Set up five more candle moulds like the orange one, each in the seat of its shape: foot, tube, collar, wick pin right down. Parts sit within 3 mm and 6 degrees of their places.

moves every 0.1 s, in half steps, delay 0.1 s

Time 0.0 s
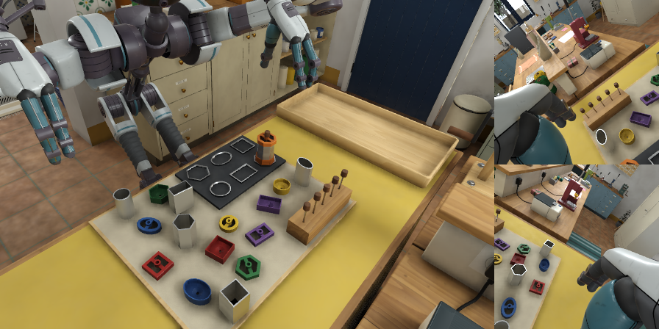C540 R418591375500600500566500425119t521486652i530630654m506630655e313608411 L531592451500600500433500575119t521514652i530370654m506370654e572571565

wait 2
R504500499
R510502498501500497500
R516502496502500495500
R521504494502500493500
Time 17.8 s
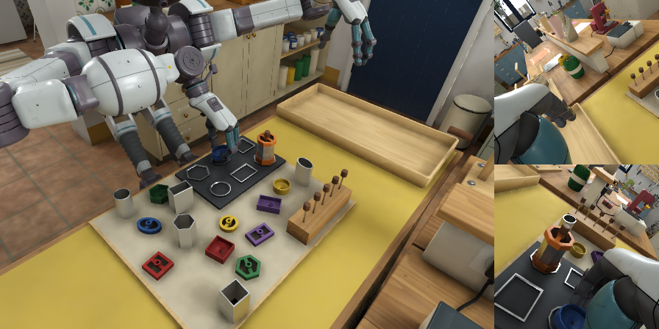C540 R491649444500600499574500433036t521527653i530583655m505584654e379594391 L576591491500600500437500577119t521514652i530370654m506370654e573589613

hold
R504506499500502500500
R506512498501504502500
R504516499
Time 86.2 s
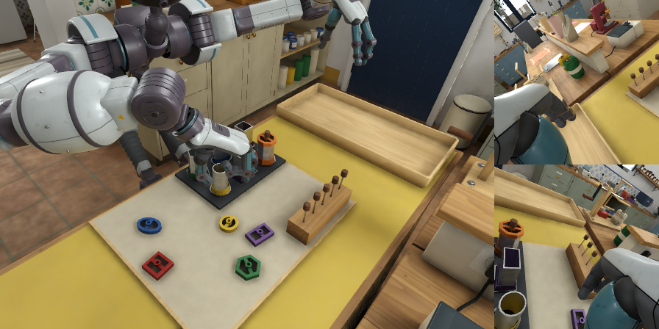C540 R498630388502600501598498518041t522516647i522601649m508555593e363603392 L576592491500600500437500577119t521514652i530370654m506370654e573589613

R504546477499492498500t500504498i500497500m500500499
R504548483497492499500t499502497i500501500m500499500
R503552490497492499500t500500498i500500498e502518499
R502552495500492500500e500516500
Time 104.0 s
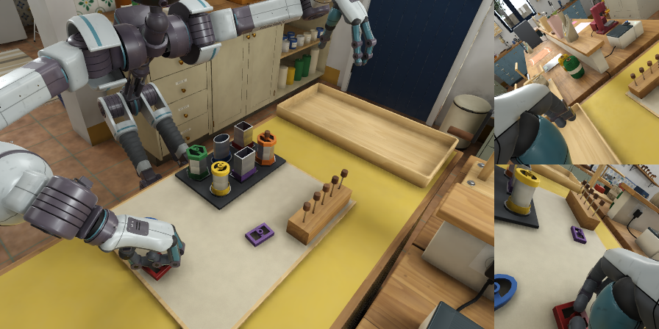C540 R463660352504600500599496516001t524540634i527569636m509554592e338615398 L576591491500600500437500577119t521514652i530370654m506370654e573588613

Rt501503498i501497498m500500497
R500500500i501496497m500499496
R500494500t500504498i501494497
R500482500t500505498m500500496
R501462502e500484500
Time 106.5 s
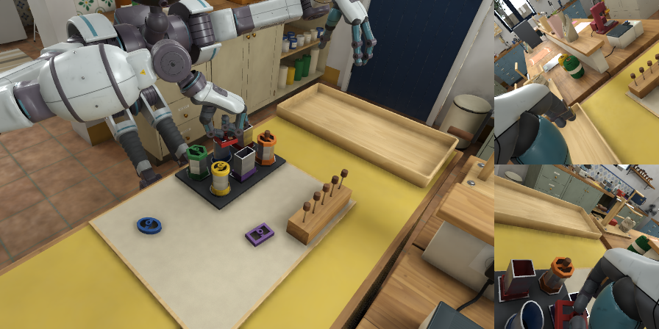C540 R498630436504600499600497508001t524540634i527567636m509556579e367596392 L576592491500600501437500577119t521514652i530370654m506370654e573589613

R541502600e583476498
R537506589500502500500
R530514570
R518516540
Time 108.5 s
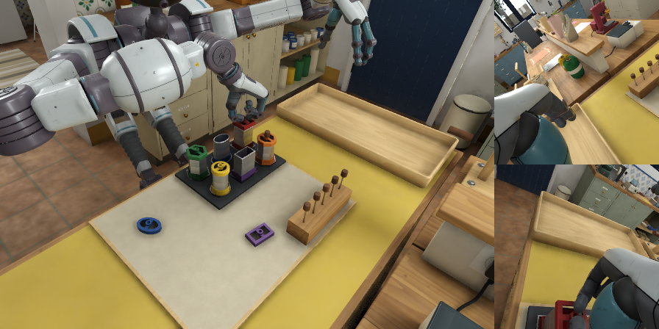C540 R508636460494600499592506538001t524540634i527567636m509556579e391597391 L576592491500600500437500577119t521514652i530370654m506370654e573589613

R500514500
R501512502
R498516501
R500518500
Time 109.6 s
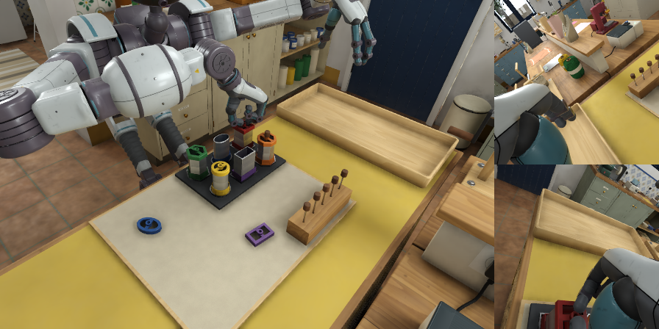C540 R508639460494600499592506538001t524540634i527567636m509556579e390598391 L576592491500600500437500577119t521514652i530370654m506370654e573588613

R500500500
R500498500t500498500i500502500
R500494500t500498500i500502500
R500486500t500495500i499507500m500499504
R500478494500502500500t500493500i498512500m500500507
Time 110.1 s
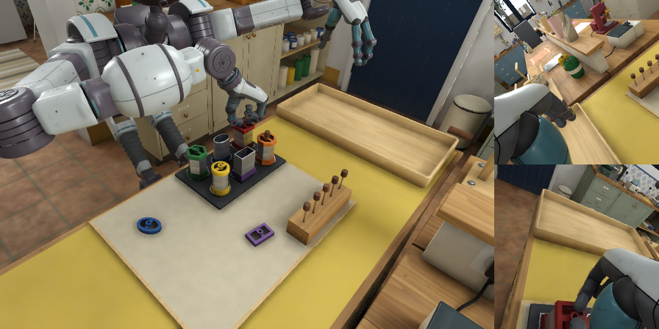C540 R508638460494600499592506538006t524537633i527571635m509556580e390597391 L576592491500600500437500577119t521514652i530370654m506370654e573588613

R504464471497512499500t500491500i498513500m500500507
R505454442497522499500t500490500i498513500m500500507e480470504
R507466418497530499500t500490504i499511500m500499506e468476502
R510486404499534498500t497490509i498510502m500499505e466490501
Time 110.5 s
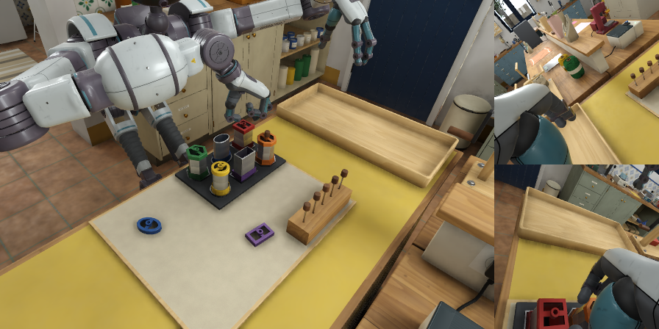C540 R509630447494600499597506521028t524524636i525589636m509555590e386593392 L576592491500600500437500577119t521514652i530370654m506370654e573589613

R511500397499536498500t498494506m500499503e468496500
R511500397497538497500t498498501m500500502
R510502399495538498500t501502497
R510498399495538498500t502502496
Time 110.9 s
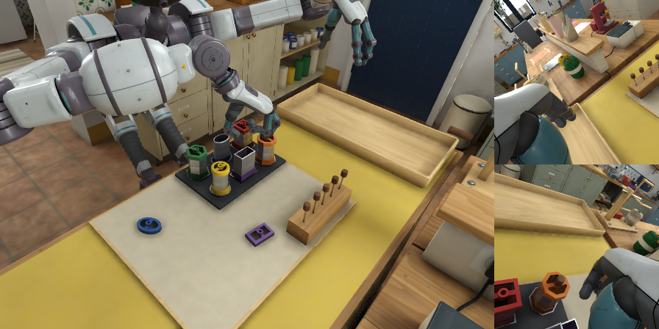C540 R512630428495600499600505498033t522520639i524593637m509554593e380592392 L576592491500600500437500577119t521514652i530370654m506370654e573589613

R512500399497538497500t502502497e487496501
R512502399497538497500e489494500
R512506399496538495500e494496500
R510512399496538495500
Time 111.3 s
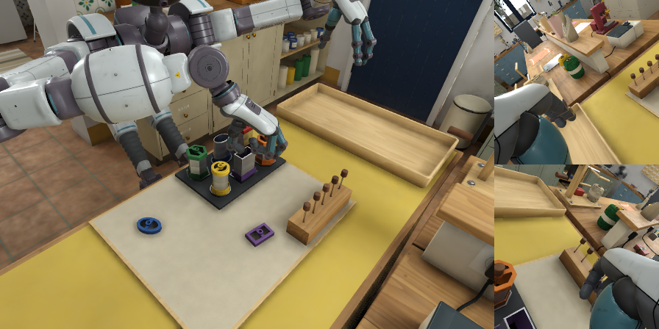C540 R514630404497600499595502467031t524522636i524594637m509554593e378592392 L576592491500600500437500577119t521514652i530370654m506370654e573589613

R511522401497538497500
R511530403497538497500
R510544410496538495500e506514498
R508558417496538495500e506516498
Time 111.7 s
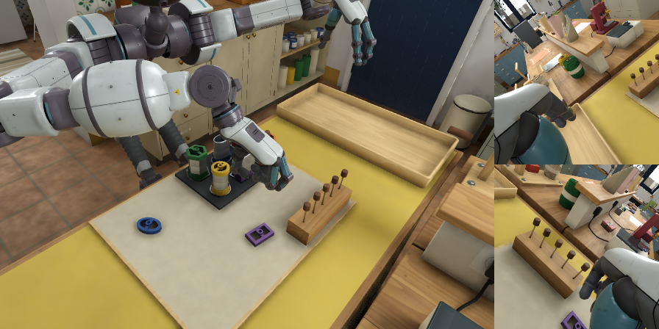C540 R516636386499600499584500446031t524522636i524594637m509554593e379594391 L576592491500600500437500577119t521514652i530370654m506370654e573589613

R507574435496538495500
R505584453497536497500
R502582473497530497500
R502564488497524497500e510520498
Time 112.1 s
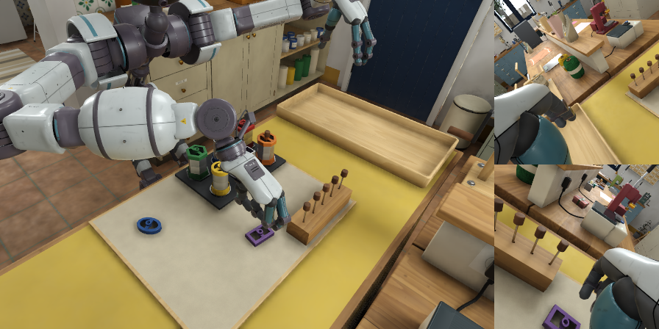C540 R517652375501600498568497427031t524522636i524594637m509554593e382601391 L576592491500600500437500577119t521514652i530370654m506370654e573588613

R502536499e508512499
R501512502497504499500e506504500
hold
hold
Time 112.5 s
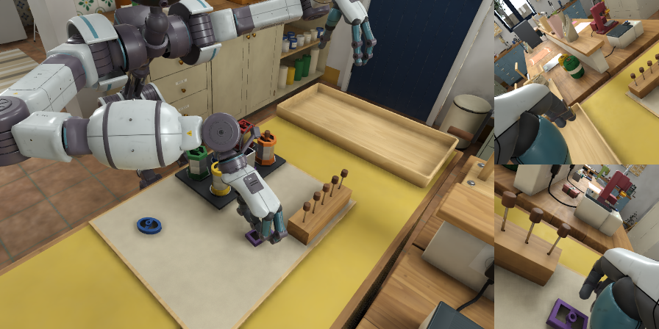C540 R517656375502600496563496423031t524522636i524594637m509554593e383602390 L576591491500600500437500577119t521514652i530370654m506370654e573589613

R501516502t500501498i500499498
R501532502t500504497i501496497
R501538502t500504498i501496498
R500530500t500504499i500496500
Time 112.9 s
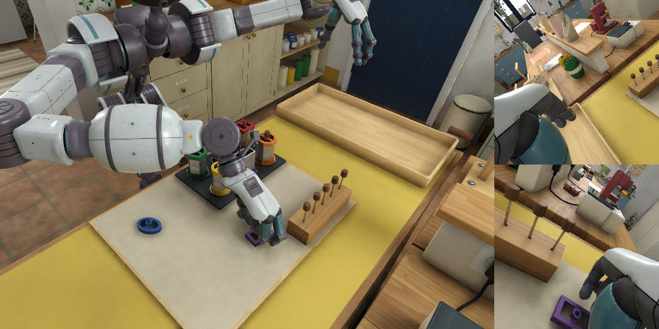C540 R517661375502600496564496423026t524526633i525590635m509554593e383605390 L576592491500600500437500577119t521514652i530370654m506370654e573589613

R500518500i500495501
R500506500500502500500i500495500
R500502500t501504500i501494500
Ri501494500
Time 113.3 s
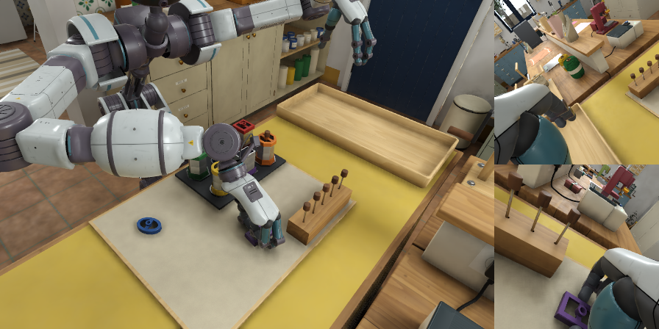C540 R517663376502600496563496422021t524528633i525585635m509554593e383606390 L576591491500600500437500577119t521514652i530370654m506370654e573589613

Rt501500500i500499500
R500500500t500501499i500498498m500500499
R500494500t500504499i500496498m500499496
R500484500t500506499i501494498
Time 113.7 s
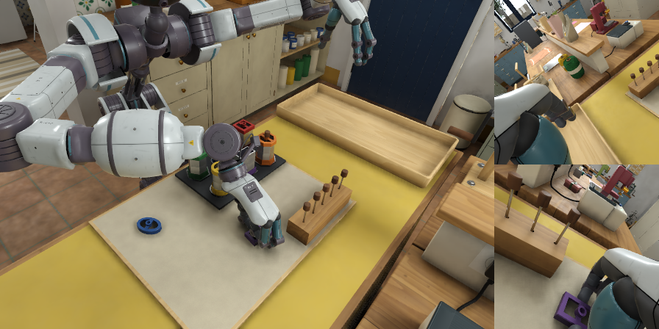C540 R517663376502600496563496422020t524529633i526583635m509554591e383606390 L576592491500600500437500577119t521514652i530370654m506370654e573589613

R501464502500498500500m500500496e496478501
R498444505t500506498i501493498m500500496e499466503
R496422517500496500500m500500496
R493414533500494500500m500500496
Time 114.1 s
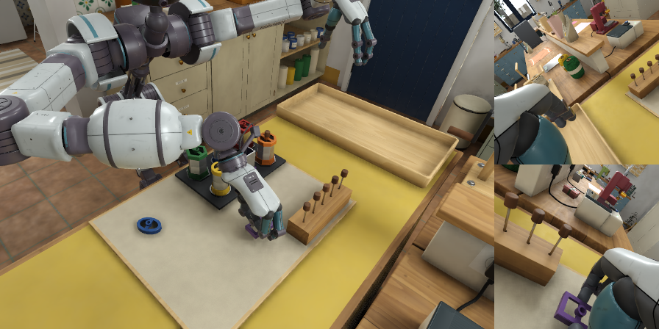C540 R517652377502600496564496423018t524531633i525584635m509554586e382600391 L576592491500600500437500577119t521514652i530370654m506370654e573588613

R490416551500494500500m500500496
R488430569501494502500e495464504
R485452583501492502500m500500496e491468504
R483470595501492502500e497474503
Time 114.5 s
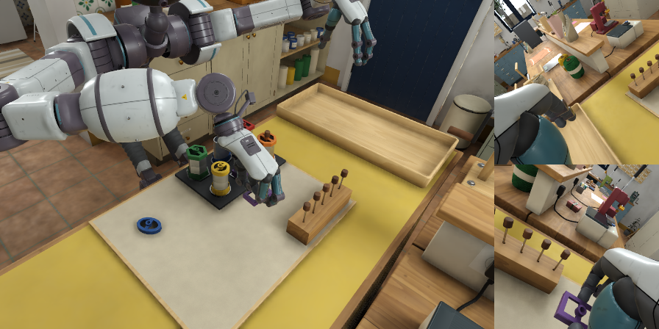C540 R514637390502600496568495427018t524531633i525584635m509554581e380593391 L576592491500600500437500577119t521514652i530370654m506370654e573589613

R480486598501494502500e499484503
R479496601503494501500m500502499e501490502
R479500601503492501500e505490502
R481500600501492502500e512490502
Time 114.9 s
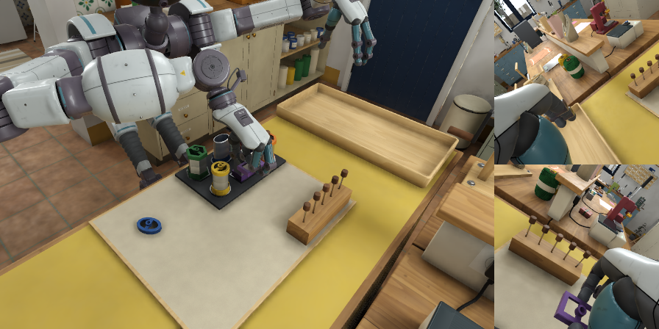C540 R509635414502600496572496431019t524531633i525584635m509556579e380591392 L576591491500600500437500577119t521514652i530370654m506370654e573589613

R484500590501494502500e513488501
R488506573503494501500
R492508544
R495514521
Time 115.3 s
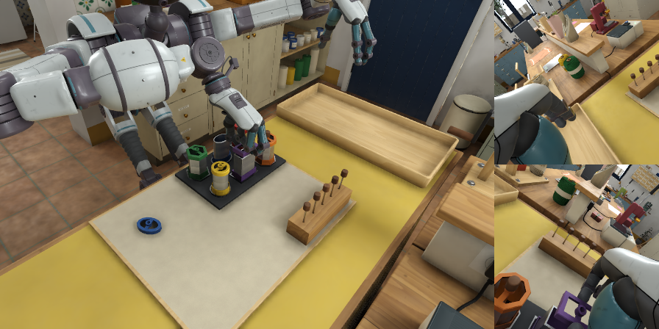C540 R507636426502600496574496433019t524531633i525584635m509556579e383589392 L576592491500600500437500577119t521514652i530370654m506370654e573588613

R498510507
hold
hold
hold
R502508499500502500500
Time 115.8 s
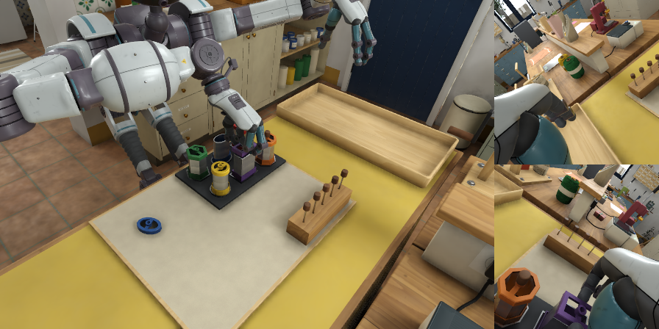C540 R507637427502600497574497433019t524531633i525584635m509556579e383590392 L576591491500600500437500577119t521514652i530370654m506370654e573588613

R502516499500504500500
R502518499
R500514500
R500514500
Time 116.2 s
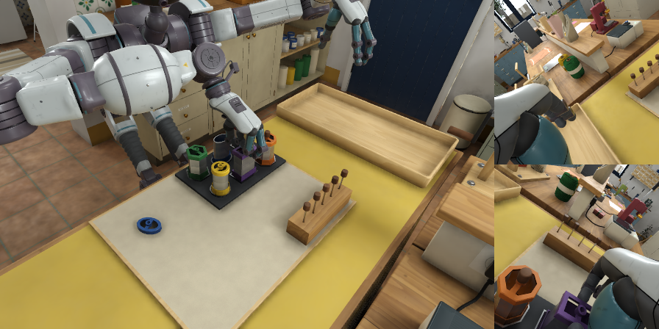C540 R507641427502600497573497432019t524531633i525584635m509556579e384592392 L576592491500600500437500577119t521514652i530370654m506370654e573588613

R500514500
R500514500
R500518500
R500516500
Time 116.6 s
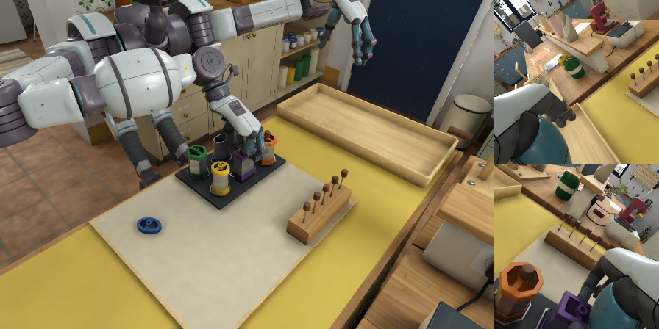C540 R507643427502600497573496432018t524531633i525584635m509556579e384593392 L576591491500600500437500577119t521514652i530370654m506370654e573588613

hold
hold
R500506500t500502500i501496499e500496500
R499504498t500499500i500499500e501494502
R502502499i500501500e503496501
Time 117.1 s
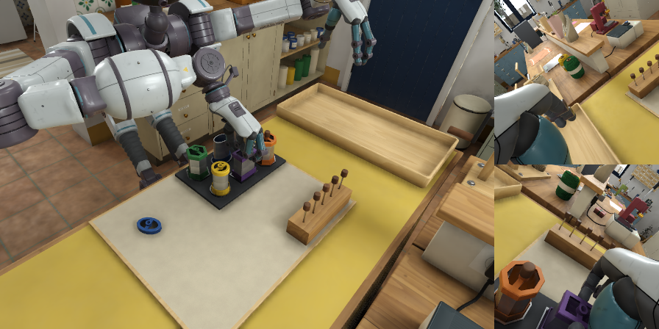C540 R507643427502600497573496432018t524531633i526585635m509556579e384593392 L576592491500600500437500577119t521514652i530370654m506370654e573589613

R502500499t500499500
R500500500t500499500
R499494498t500498500i500501500
R500482500t500494500i499505500m500500501
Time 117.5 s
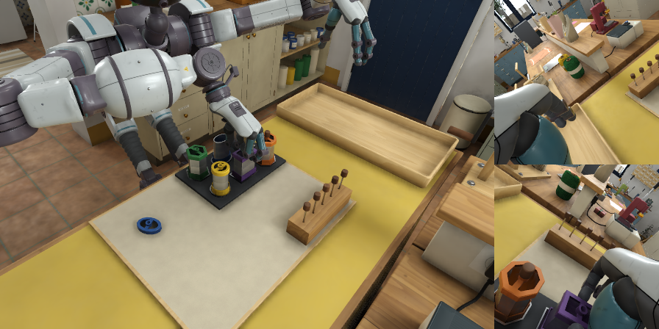C540 R507642427502600497573497432021t524530633i525586635m509556579e384592392 L576591491500600500437500577119t521514652i530370654m506370654e573589613

R497468497500502500500t498490505i498510503m500499506
R478454483500510500500t498492506i498509505m500498509
R456450464500520500500t498497504m500498509e457474504
R437466449500528500500t500499502m500500507e441482504
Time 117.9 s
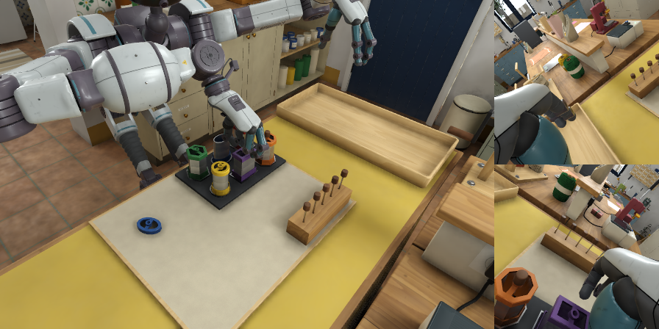C540 R503634423502600497568496427035t522520638i523596640m509554588e379588392 L576592491500600500437500577119t521514652i530370654m506370654e573589613

R425488441500532500500t501500501m500501505e435496504
R423500436501536502500i500499501e432504503
R423500436501536502500e436504506
R424500437499536503500e440506506
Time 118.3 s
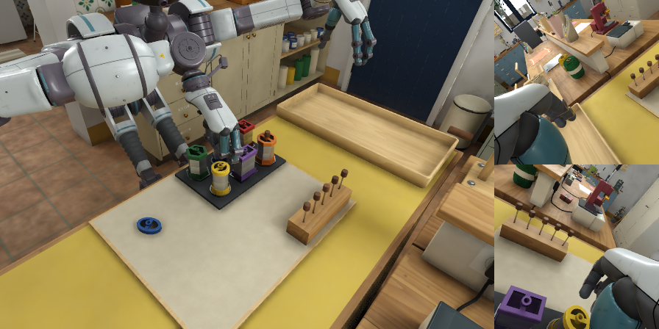C540 R489632412502600497551497414035t523520639i523596641m509555592e365589393 L576592491500600500437500577119t521514652i530370654m506370654e573589613

R424498437498536501500e443506509
R424502437498536501500e442506510
R421506436499536503500
R423510436499536503500
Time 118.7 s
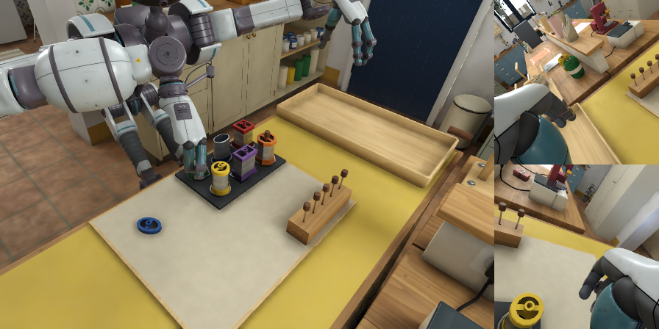C540 R471633397501600497524496403035t523520639i523596641m509555593e353591395 L576591491500600500437500577119t521514652i530370654m506370654e573589613

R427520439499536503500
R430534442498536501500e455516511
R436546446498536501500
R446564455499536503500
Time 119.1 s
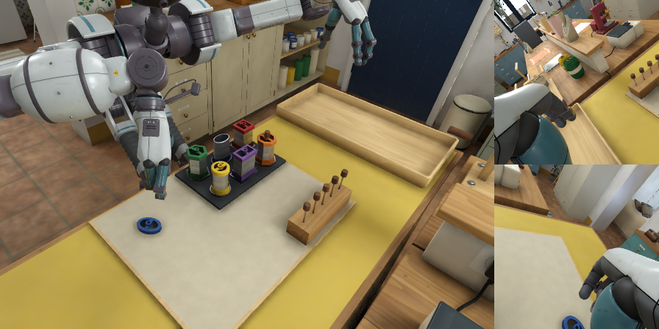C540 R458638386500600496501496400035t523520639i523596641m509555593e342595398 L576592491500600500437500577119t521514652i530370654m506370654e573589613

R461578466499534503500
R477576479499530503500
R490560491498522501500e515514494
R497532499498512501500
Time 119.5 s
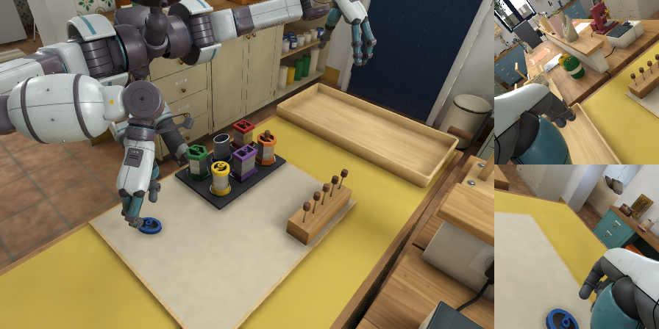C540 R450654380498600496477496403035t523520639i523596641m509555593e343600397 L576592490500600501437500577119t521514652i530370654m506370654e573589613

R500510500
hold
hold
R500520500t501502497i501499497
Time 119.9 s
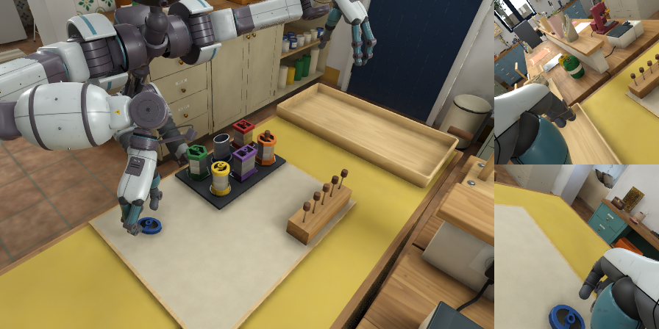C540 R450655380498600496475495403035t523520639i523596641m509555593e343600397 L576592491500600500437500577119t521514652i530370654m506370654e573589613

R501538502t501505494i502496494
R501542502i501496495
R500532500t500504497i501496497
R500518500i500496499
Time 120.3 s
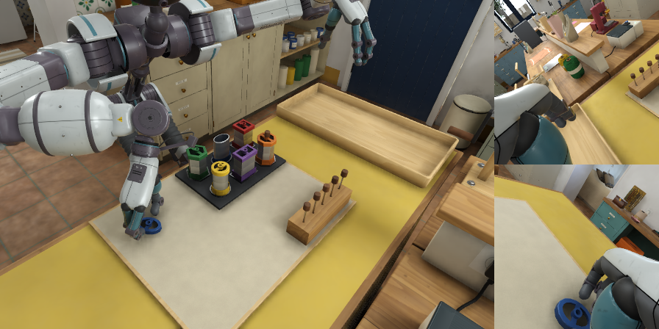C540 R450662380498600496475495403027t524525633i525591635m509555593e344603396 L576592491500600500437500577119t521514652i530370654m506370654e573589613

Rt500502500i500495500
R500502500i500495500
Rt500504500i501495500
R499502498t500501500i500499500
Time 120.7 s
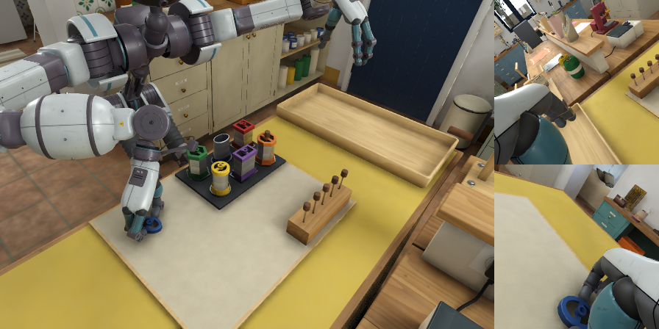C540 R450663380498600496475495403023t524527633i525586635m509555593e344604396 L576591491500600500437500577119t521514652i530370654m506370654e573589613

R499500498t500503499i500498499m500499498
R499494498t500506499i500496498m500499496
R500484500i501494498
R501464502500496500500t500506499i501493498m500500496
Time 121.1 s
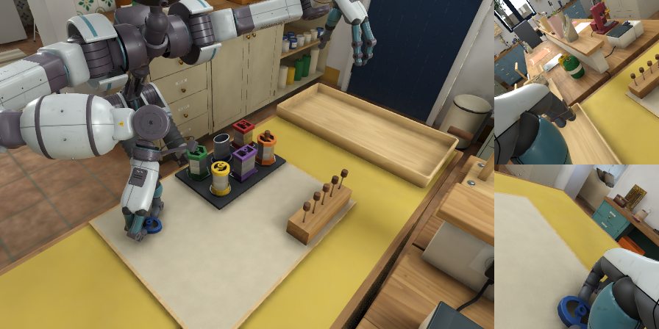C540 R450662380498600496475496403021t524528633i525586635m509554590e343603396 L576592491500600500437500577119t521514652i530370654m506370654e573589613

R502444506500490500500m500500496e493476505
R511424517500480500500m500500496e491468506
R521412531500470500500t501506498m500500496e490468506
R530418548502464499500e500470504
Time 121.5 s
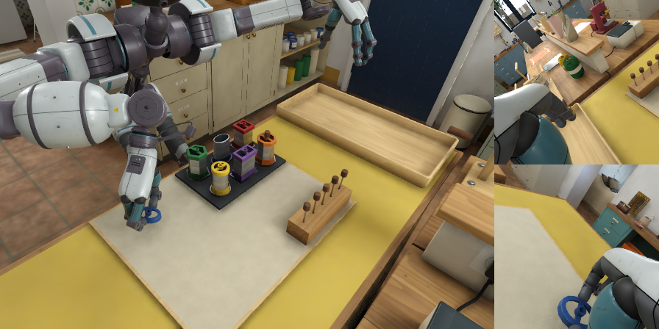C540 R453647384498600495489495401021t524529633i525586635m509554584e342598397 L576591491500600500437500577119t521514652i530370654m506370654e573589613

R539430560502462499500m500500496e509472501
R547448572500462500500e522474496
R551464581500464500500e534476493
R554478584502464499500m500501498e538480492
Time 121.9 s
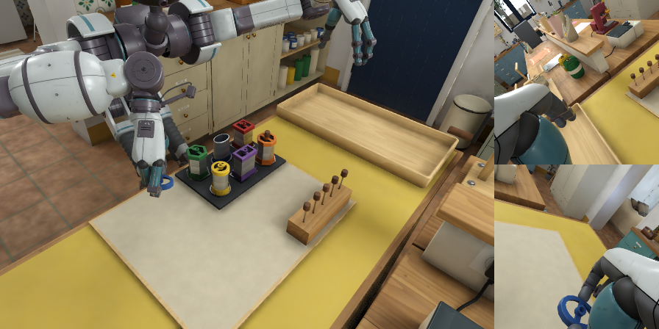C540 R460636396499600495513495401021t525529633i525586635m509554581e346592397 L576591491500600500437500577119t521514652i530370654m506370654e573588613

R555484586502464499500e544482491
R556494588502464499500e549488489
R556498588502464499500e554490490
R555500586502462499500e553488492
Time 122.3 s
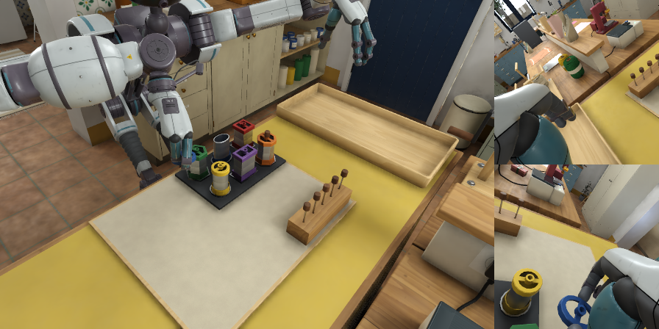C540 R472633414500600495538496407021t525529633i525586635m509555579e357589395 L576591491500600500437500577119t521514652i530370654m506370654e573588613

R555502586502462499500e555488493
R558502587502464499500e562486493
R555502586502464499500
R549508575502468499500
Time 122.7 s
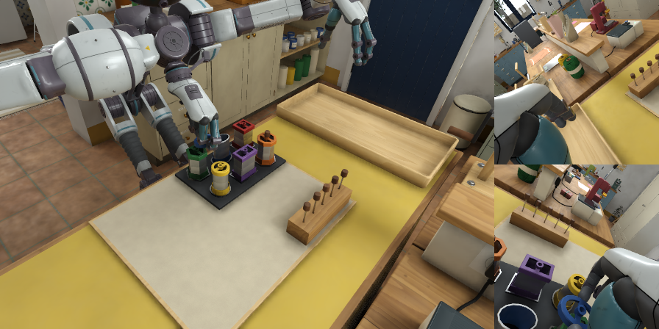C540 R483633432501600496561496421021t525529633i525586635m509555579e370586393 L576591491500600501437500577119t521514652i530370654m506370654e573589613

R539516560502474499500
R524520534502482499500
R510520513502488499500
hold
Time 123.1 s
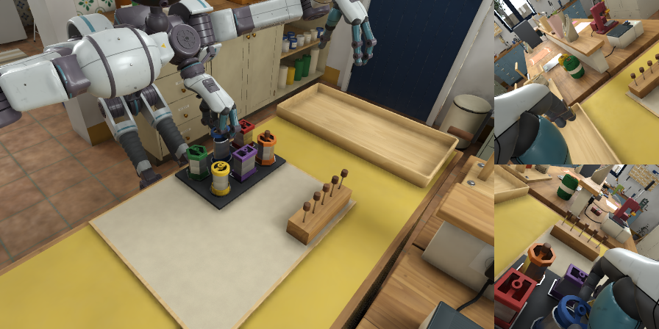C540 R490636443501600496573496432021t525529633i525586635m509555579e376588393 L576592491500600500437500577119t521514652i530370654m506370654e573589613

R500504500
hold
hold
R502508499500504500500e504496500
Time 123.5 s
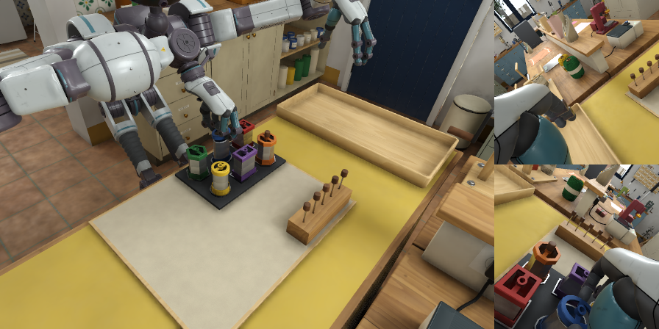C540 R490637443502600497574497433021t525529633i525586635m509555579e376588392 L576591491500600500437500577119t521514652i530370654m506370654e573589613

R502514499500506500500e509496501
R500516500
R500516500
R500514500
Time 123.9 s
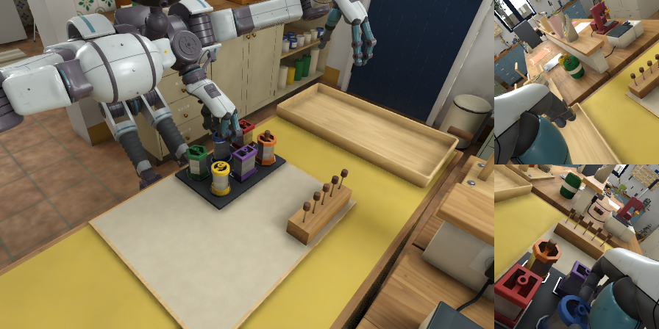C540 R490640443502600497572497431021t525529633i525586635m509555579e377589392 L576592491500600500437500577119t521514652i530370654m506370654e573589613

R500514500
R500514500
R500518500
R499516498
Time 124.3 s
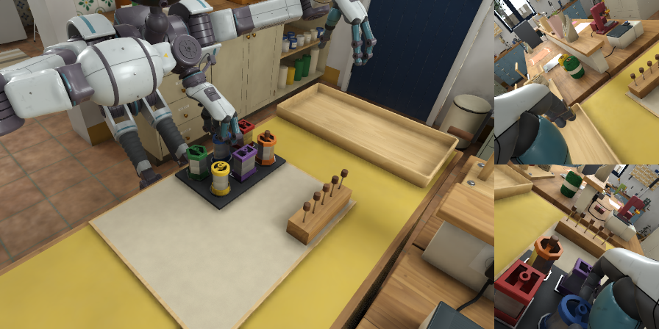C540 R490642443502600497573496431021t525529633i525586635m509555579e377590392 L576591491500600500437500577119t521514652i530370654m506370654e573589613

hold
hold
R500514500t499507499i501491498
R500518500t500514497i503484495m500500501
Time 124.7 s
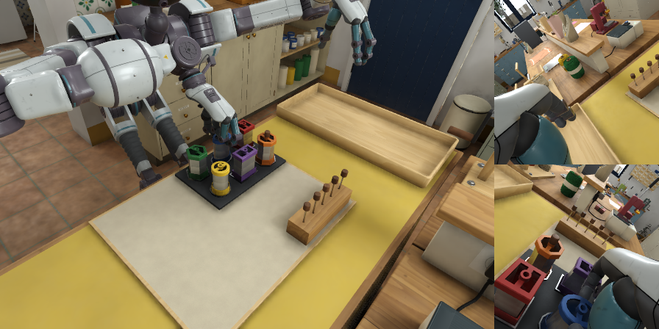C540 R490643443502600496573496431021t525530632i525586635m509555579e377590392 L576591491500600500437500577119t521514652i530370654m506370654e573589613

R499520498t501520493i504478491
R499518498
Rt502520494m500501499
hold
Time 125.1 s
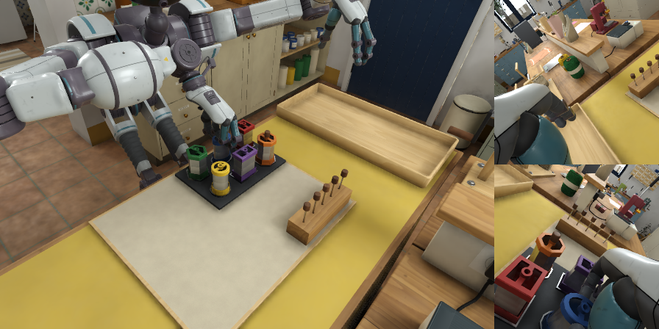C540 R490644443502600497572496431020t524530632i526586634m509556579e377591392 L576591491500600500437500577119t521514652i530370654m506370654e573589613

hold
R502508499t501510498i502489497
R502504499t500500499i500499500m500499501
R502502499t500499500i500499500
R500502500i500499500
R499500498t500499500i500500499
